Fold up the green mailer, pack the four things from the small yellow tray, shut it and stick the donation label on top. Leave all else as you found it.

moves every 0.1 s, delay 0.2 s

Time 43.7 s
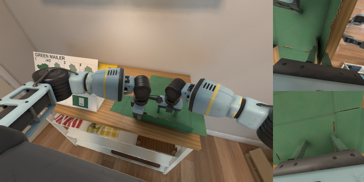C544 R538631340504599511597499476080e589561279 L501625330500600500472500404019e425559320 E515544

L500501501500500500500
L501498501
L501483501
L501467503500500500513e498481503
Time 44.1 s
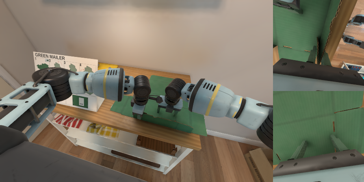C544 R538631340504599511597499476080e589561279 L501625330500600500472500404016e425559320 E515544

L501464512e500478503
L502471522499500500528
L503483535
L503495545500500500530
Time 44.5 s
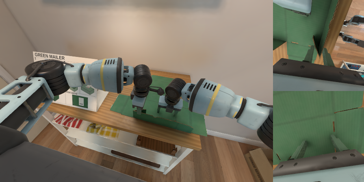C544 R538631340504599511597499476080e589561279 L501611335500600500471500404044e425551320 E515544

L503501549
L504502549500500500530
L504502549e528498499
L503501548501500500522
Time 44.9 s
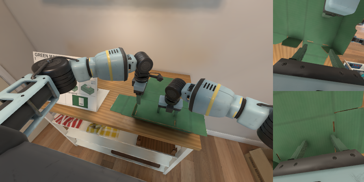C544 R538631340504599511597499476080e589561279 L503610355500600499471499404088e433551321 E515544

L503500543
L502501534
L501501519
L501502507
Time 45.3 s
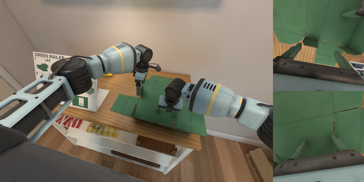C544 R538631340504599511597499476080e589561279 L504610372500600499471499404110e448551319 E515544

hold
hold
hold
hold
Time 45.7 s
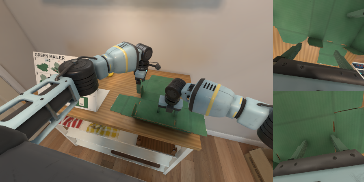C544 R538631340504599511597499476080e589561279 L504610374500600500471500404110e450551319 E515544

R500512498 L501516502
R500513498 L501530503500501500500
L500531501
L499521498
L498512494
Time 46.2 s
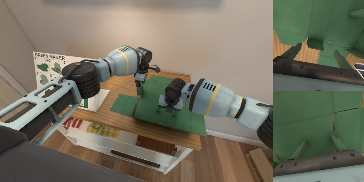C544 R538631340504599511597499476080e589561279 L504618374500600499471499404110e452556318 E515544

L498503493
L498496494499500500500
L498491494498500501500
L497488490496500501500e493490502
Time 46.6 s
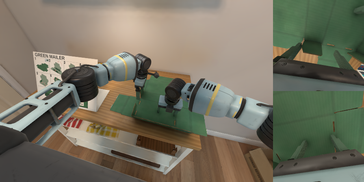C544 R538631340504599511597499476080e589561279 L503622372500600500471500404110e447557319 E515544

L497486486495500501500e491490503
R501513499 L495486482495500502500e487492503
R501513499 L493489477494501502500
L492493473493501502500
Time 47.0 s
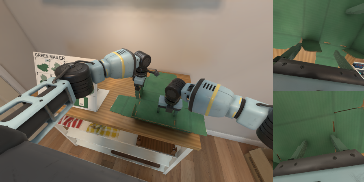C544 R538631340504599510597499477080e589562279 L502615368499600497471497404110e443553320 E515544

L491499470
L491505469495500502500
L491511471
L494516479499499500500
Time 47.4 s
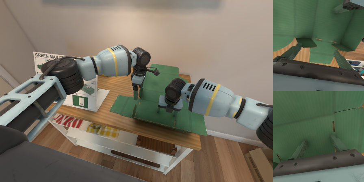C544 R538631340504599510597499477080e589562279 L499610358498600495470494405110e432551321 E515544

L496518489503498499484e485505499
L498518496501497500500
L499517500498496501472
L499517502497496501500
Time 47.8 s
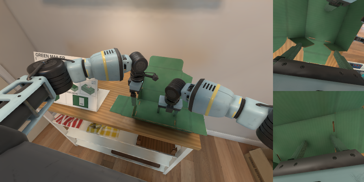C544 R538631340504599511597499477080e589562280 L497611351501600502473502404097e425552321 E515544

L499516502496496501478
L499517503496496502500
L500516503496497502485
L499516503
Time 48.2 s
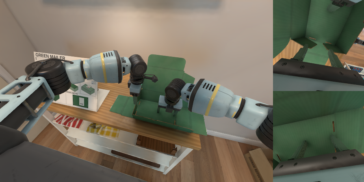C544 R538631340504599511597499477080e589562280 L497613352501600503478503402057e425553321 E515544

L499515503497499501500
hold
hold
R498491502496502503500 L498512502
R496469503493502504500 L498510500
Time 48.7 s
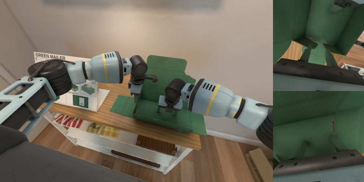C544 R538631341504599511597499477080e589562280 L498614352501600502480502402045e426553321 E515544

R498453503493498503500 L498509500
R500456496494493502500e503476502
R504469489497487501500
R508482485499483500500
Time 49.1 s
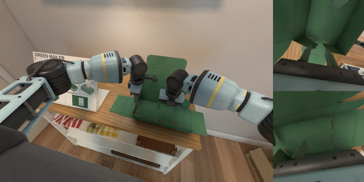C544 R537617339500600502598500478080e588554280 L497613351500600502480502402046e425553320 E515544

R510489483499482500500 L499510500
R510490483500481500500
R509492482500481500500
R508495481499481500500
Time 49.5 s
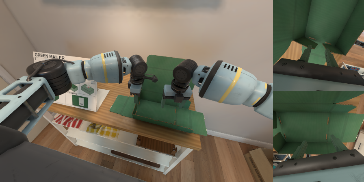C544 R541608332500600500600500503080e596550277 L497613351501600501480502402045e425553320 E515544

R507499480499481500500
R507501479500482500504e516497489
R507502479500482500500e515497489
R507502479499481500500e514499489
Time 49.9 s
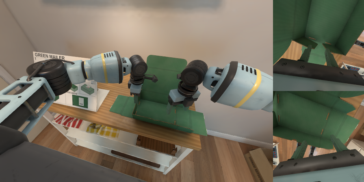C544 R544606323500600500595500532080e604549272 L497613351501600501480501402045e425553320 E515544

R506502479499481500500e514500488
R506502479500482500506e514500488
R506502479500482500500e513500488
R507503479499481500500
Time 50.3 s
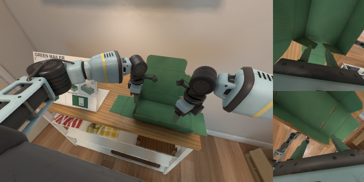C544 R547606313500600500581500558090e610548267 L497613351500600501480501402045e425553320 E515544

R507502479500481500500
R507503479500481500500
R506503479500481500500
R506506480500482500500
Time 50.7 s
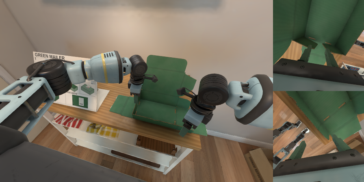C544 R550607304500600501561500579090e616549261 L497613351500600501480501402045e425553320 E515544

R505520484503484498500
R504535489507485496500
R502543493510487496500e504517493
R502543497511491497500
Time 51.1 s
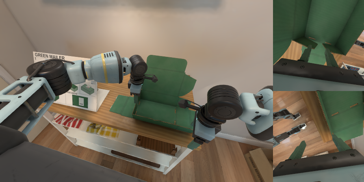C544 R552613295502600504538495592090e619553256 L497613351500600501480501402045e425553321 E515544

R504528507507495498500
R506510517504498499500
R506502527
R504501533
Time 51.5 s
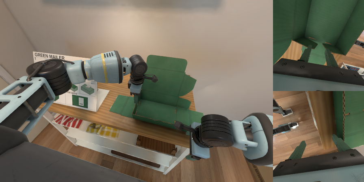C544 R554627296505598517526482595090e620558254 L497613351500600501480501402045e425553320 E515544

R496500534
R488500531
R480500525499500500500
R475500517497500500500e476499523
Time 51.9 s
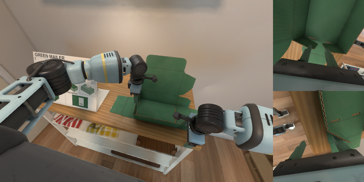C544 R553627309505598518526481595090e615558261 L497613351500600501481501402045e425553320 E515544

R471499509495500501500e477499521
R471497502493500502500e479500518
R477497494491500503500
R484496492491500503478
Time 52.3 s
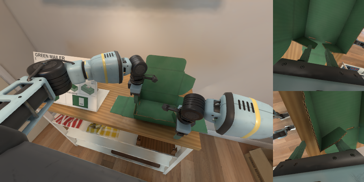C544 R542627315504599513526487596090e605559270 L497614351500600501481501402045e425553321 E515544

R493498498493500502500
R500499506495499502463
R503500510
R503501511499500500470
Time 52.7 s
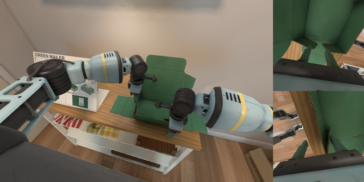C544 R537625313501600501527499596062e601559272 L497613351500600501481501402045e425553320 E515544

R503501511
R503501509
R502501506
R501501503500500500497
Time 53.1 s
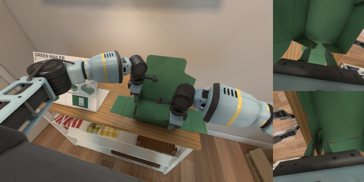C544 R538625318500600499527501596025e600559273 L497613351500600501480501402045e425553320 E515544

hold
R501501502500500500490
R500501502500500500490
R501501500500500500493
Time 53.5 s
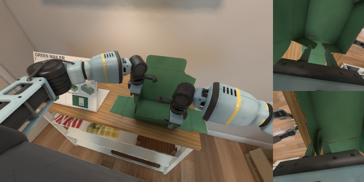C544 R538625318500600500526500596016e600559273 L497614351500600501480501402045e425553321 E515544

R500501500500500500494
R501502499499500500495
R500501499499499500495
R500501499
